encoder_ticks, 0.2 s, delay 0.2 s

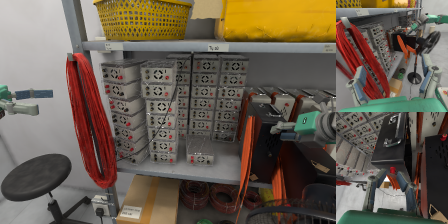R joints 130 95 60 133 60 60 85, 476 -464 240, 79 1 -61, -38 -78 -50, 26. L joints 141 28 14 90 56 -65 62, 575 182 370, 13 -98 -17, -99 -14 5, 116. Torso joints 231. Base. Camera 132 -23 517, 88 -21 -42, -23 -97 0
3531,3127,2730,3566,2726,2726,3017,26,3651,2369,2211,3074,2690,1304,2756,116,231,0,0,2048

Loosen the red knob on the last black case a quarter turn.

3529,3126,2728,3562,2729,2719,3009,0,3651,2369,2211,3074,2690,1303,2756,116,231,0,0,2048
